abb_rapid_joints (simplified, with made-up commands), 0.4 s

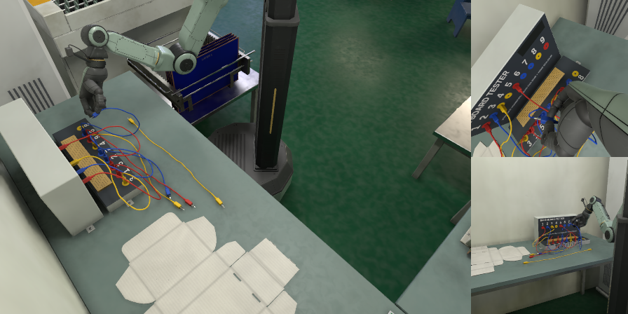R joints -30 26 103 27 -105 85, 517 427 954, -39 78 -48, 64 -14 -75, 0, tips 22 43 129, 24 69 132, 8 54 76, -13 52 67. Torso joints 595. Base. Camera 28 1259 1761, 1 -63 -78, -100 -2 0
MoveAbsJ [-30.0,26.3,102.8,26.9,-105.4,85.2], v10, fine, tool0;
g_MoveTo 0.0;
Set_thumb [22.1,42.5,128.9];
Set_index [24.4,68.7,132.1];
Set_middle [8.0,53.9,75.9];
Set_ring [-13.5,52.2,67.2];
Set_torso [595.3];
Set_base [0.0,0.0,0.0];

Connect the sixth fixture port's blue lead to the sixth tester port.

MoveAbsJ [-31.4,32.8,88.6,21.4,-101.7,104.4], v200, fine, tool0;
g_MoveTo 0.3;
Set_thumb [27.4,72.0,109.5];
Set_index [31.3,38.7,109.8];
Set_middle [8.0,53.9,75.8];
Set_ring [-13.5,52.3,67.2];
